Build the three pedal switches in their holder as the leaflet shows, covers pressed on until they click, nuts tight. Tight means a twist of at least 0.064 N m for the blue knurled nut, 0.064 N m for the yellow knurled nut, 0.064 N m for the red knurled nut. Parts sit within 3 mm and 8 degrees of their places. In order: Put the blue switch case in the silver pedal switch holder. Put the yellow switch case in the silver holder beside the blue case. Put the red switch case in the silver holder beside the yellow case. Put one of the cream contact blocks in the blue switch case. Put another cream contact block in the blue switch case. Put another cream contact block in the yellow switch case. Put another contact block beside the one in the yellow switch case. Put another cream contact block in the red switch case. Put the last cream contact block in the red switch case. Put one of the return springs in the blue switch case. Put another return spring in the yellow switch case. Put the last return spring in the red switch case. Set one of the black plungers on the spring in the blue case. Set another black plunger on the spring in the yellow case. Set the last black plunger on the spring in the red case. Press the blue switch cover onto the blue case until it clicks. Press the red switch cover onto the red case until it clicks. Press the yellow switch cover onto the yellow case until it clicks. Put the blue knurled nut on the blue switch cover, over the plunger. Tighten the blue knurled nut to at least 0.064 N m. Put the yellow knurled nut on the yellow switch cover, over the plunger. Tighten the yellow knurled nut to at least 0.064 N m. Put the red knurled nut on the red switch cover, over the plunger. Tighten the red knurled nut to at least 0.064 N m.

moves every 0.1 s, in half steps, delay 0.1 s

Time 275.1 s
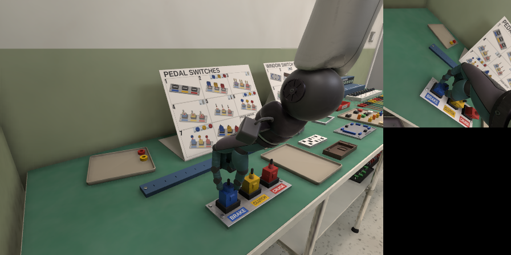C522 R521568337499600500434500575002t503535624i528558626m506545570r490542562l479541555e561430320

Rt510505499i494492497
Rt511506498i494493497
Rt511507498i494493497
Rt511509497i494493497
Rt510510497i495491497
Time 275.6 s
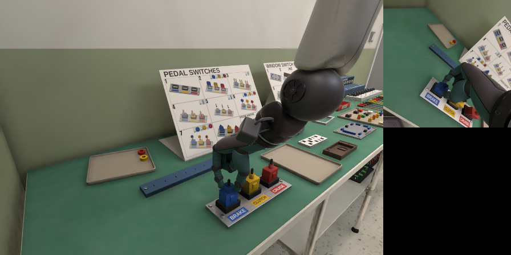C522 R521568336500600500434500575008t509530625i521560626m506545570r490542562l479541555e561430320

hold
Rt505500500i497501500
Rt505497500i498504500
Rt505496500i499505500
Rt500497499i502504499
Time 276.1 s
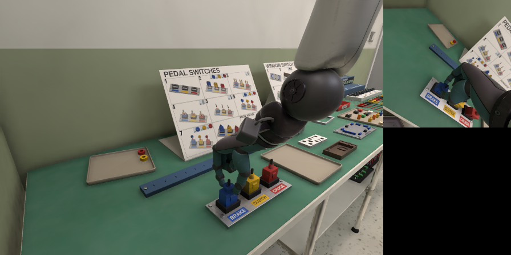C522 R521568336500600500434500575013t515527625i515563626m506545570r490542562l479541555e561430320

Rt491500499i508501499
Rt486504500i513496500
Rt485507500i513493500
Rt492508500i507492500
Rt501509500i500491499
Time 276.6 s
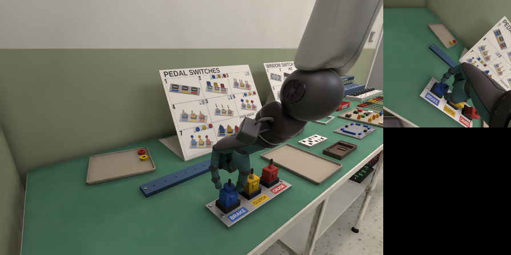C522 R521568336500600500434500575009t501529624i529561626m506545570r490542562l479541555e561430320

Rt508511499i495490498
Rt509510499i494490497
Rt509506499i494492497
Rt509505499i494492497
Rt510505499i494492497
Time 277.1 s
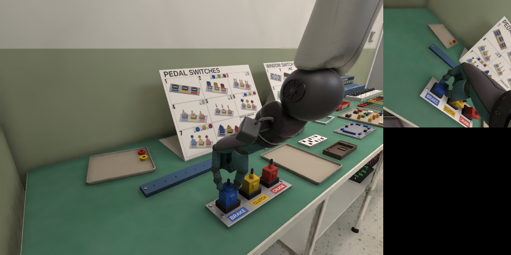C522 R521568337499600500434500575002t503534624i527558626m506545570r490542562l479541555e561430320

Rt510506499i494493497
Rt511506498i494493496
Rt513507498i494493497
Rt514507498i495492497
hold
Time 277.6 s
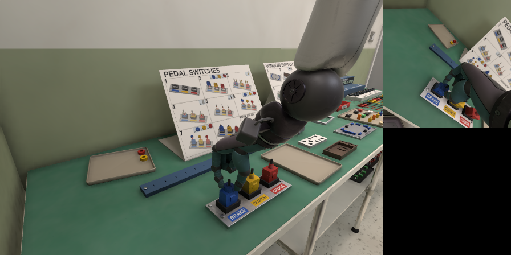C522 R521568336499600500434500575006t506531624i520560626m506545570r490542562l479541555e561430320

Rt513510498
Rt508506498i499495498
Rt507499500i499502500
Rt507495500i498506500
hold
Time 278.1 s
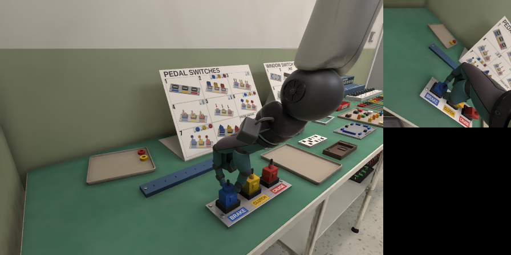C522 R521568337500600500434500575009t512529624i516562626m506545570r490542562l479541555e561430320

Rt503497500
Rt499498500
Ri501501500
Rt500501500i500501500
Rt500501500m500499503r500499501l500500501
Rt499501500i499501499m500499504r500500502l500498503
Rm500499504r500500502
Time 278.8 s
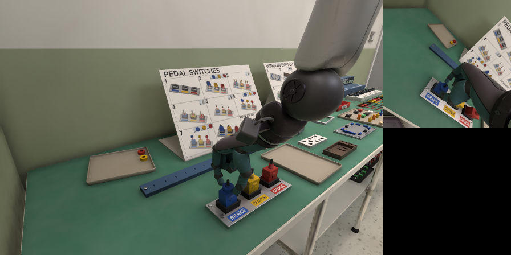C522 R521568336500600500434500575015t516525624i515567626m507544571r490541562l478541556e561430320

R500498498r500500502l501499503
R500496494500500498500i500501500
R500494492r500499501
Rr500499501
hold
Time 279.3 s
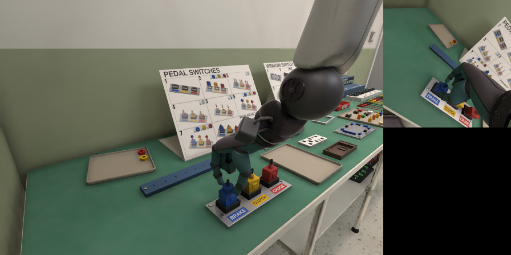C522 R521567336500600500434500575015t515525624i515567625m507544574r490541565l479539559e560430319

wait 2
Rt500504500i500496500
hold
Rt500504500i500496500
Rt500504500i500496500
Rt500499500i499500500
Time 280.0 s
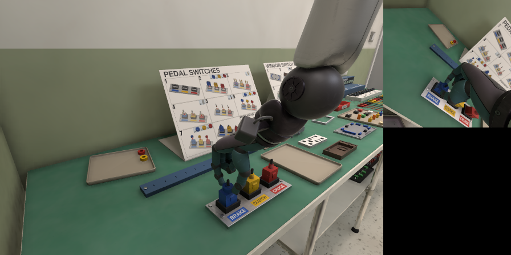C522 R521567336501600500434501575011t515529624i515565625m507544574r490540566l479539559e560429318

Rt501506498i501493498m500500499l500500499
Rt501514496i502486495m500500497r500500497l500500498
Rt502519494i503481493l500500497
R502500500m500500497r500500497
R504500500t502518494m500500497r500500497l501501497
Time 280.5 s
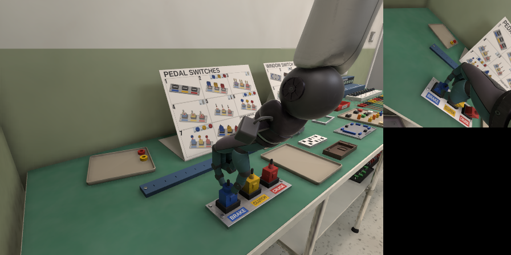C522 R521567336501600500434501575008t515530624i515562625m507544572r490540564l479539558e560430318

R504500502m500500497
R506502502m500500497r500500497l501501498
R504504502m500500497r500501497l500500498
R504506500
Rm500500497r500501497l500500498
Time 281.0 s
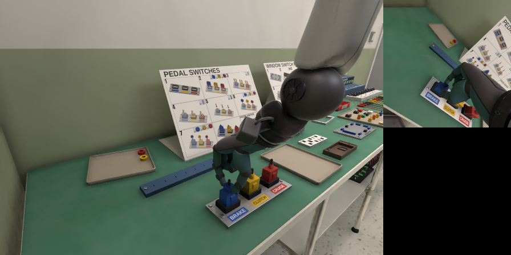C522 R522568336500600500434501575007t515531624i515562625m507544567r490541560l479540554e561430319

hold
R500502498m500500497r500501498l500501498
R500500498
R500498498
Rm500501499r499501499l500501499
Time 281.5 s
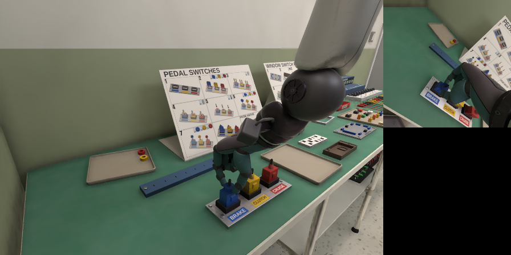C522 R522568336500600500434500575007t515531624i515562625m507544563r490542556l478541551e561430319

hold
hold
hold
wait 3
R502500500500510500500
R502500500500522500500
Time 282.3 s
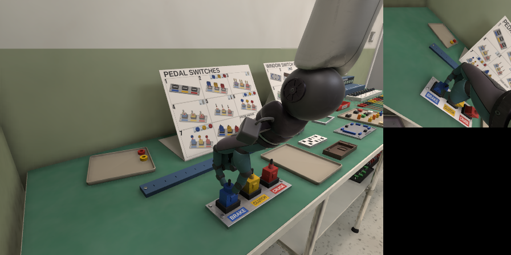C522 R522568336500600500434501575008t515531624i515562625m507545563r490543556l478542550e561430319

R500500500502530500500
R500500498502532500500
R502500498502532500500
R502500498500532500500
R502500500500524500500
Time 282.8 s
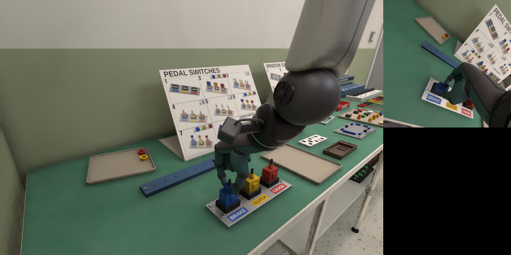C522 R522568336500600500452500588008t512531623i515562625m507545563r490543556l478542550e554430317

Rt506518494
hold
Rt508518494
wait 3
R502500498500506500500t509519494i503483494
R502500498500512500500
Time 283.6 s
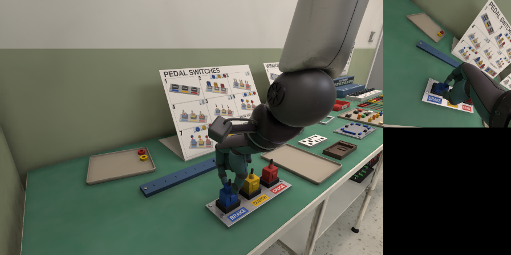C522 R522568336500600500459500591008t512531623i515562625m507545563r490543556l478542550e550430316

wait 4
Rt511519494
hold
hold
Rt505510498i501491498
Rt499500500i500499500
Rt499498500i500502500
R500500498t500496500i500504500
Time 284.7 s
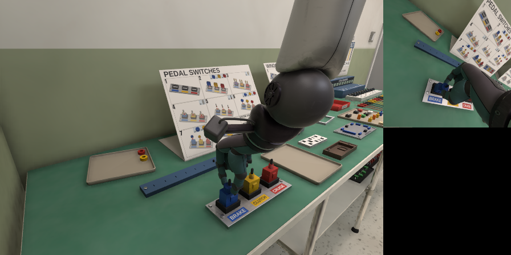C522 R522568336500600500463500593009t512530624i517563625m507545563r490543556l478542550e549429315

hold
hold
Rt501498500i500502500m500499503r500499502l500499501
Rt502498500i499502500m500499506r500498506l501498505
R502488500i499502500l500499504
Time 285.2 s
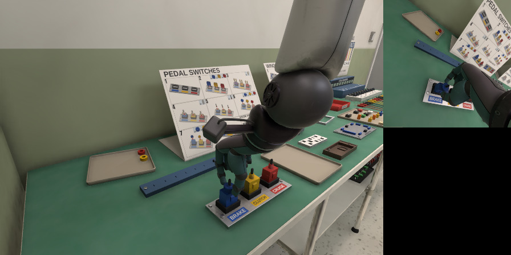C522 R521568336500600500463500593015t512526624i517567625m507545563r490542556l478542551e548430315

R502468500m499500506r501498504l501498504
R498452502t501499500i499501500m499500506r500500505l501499504
R490446508500498500500l501499504
R473456525500494500500t501499501
R448468548500488500500m500500502r500500502l500500502
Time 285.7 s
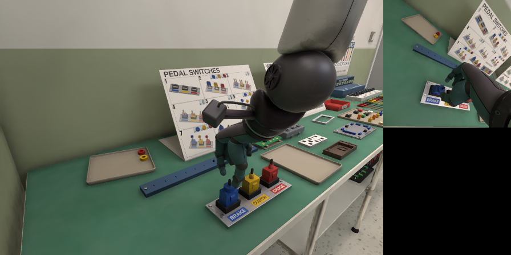C522 R521561337500600500463500593017t514524624i515569625m506544573r490540564l479539558e550424308

R425482569500484500500
R409490582500480500500m500500501
R403496588500480500500
R399498590500480502500
R400498592500480502500
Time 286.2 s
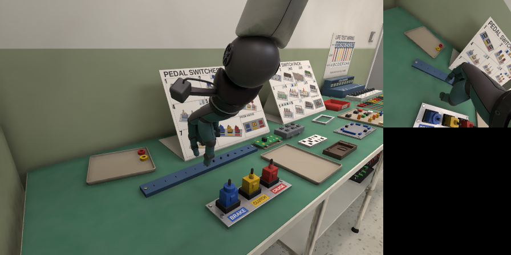C522 R505557351501600500453501588018t515523625i515570625m506544574r490540566l479539560e546424306

R400496592500478502500
R400496592502478500500
R399498590502478500500
R399502590502480502500
R403508588500480502500
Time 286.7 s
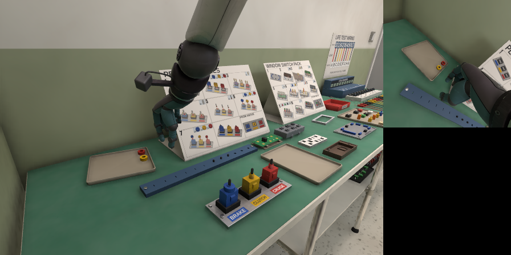C522 R483557371501600500439501579018t515524625i515570625m506544574r490540566l479539560e535433312

R415524579500482502500
R432546563502486502500
R456560542502490502500
R477562521
R492546508
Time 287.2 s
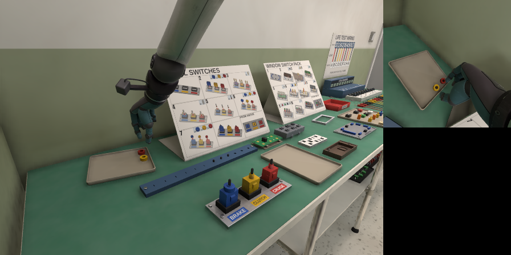C522 R465564387500600500430501571018t515524625i515570625m506544574r490540566l479539560e526449321

R498526500
hold
hold
hold
hold
hold
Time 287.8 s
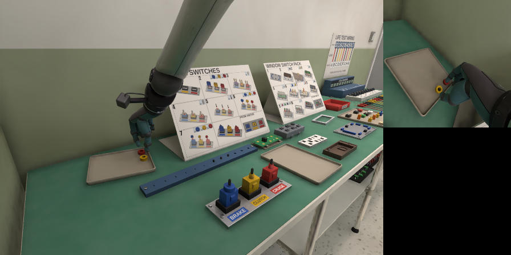C522 R464570388500600500429500571018t515524625i515570625m506544574r490540566l479539560e526454324

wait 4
R502498500
R504498500
hold
hold
hold
R502518498
R502536498
R504550498
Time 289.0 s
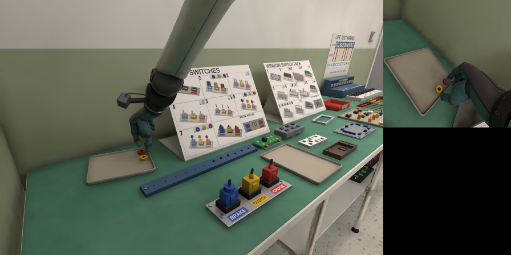C522 R465571388500600500429500571018t515524625i515570625m506544574r490540566l479539560e526455325

R502546500
R502530500
hold
hold
hold
